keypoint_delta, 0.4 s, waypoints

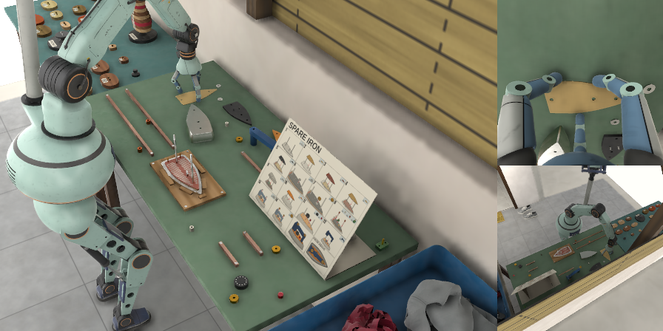R -229 1231 1983, 0 100 1, 100 0 -1, 77, tips 0 -40 146, 26 15 146, -60 34 147. Base. Camera 1246, 0 63 78, 100 0 0

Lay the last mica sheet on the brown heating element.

R500500500524500500476500500t500500500i500500500m531482499
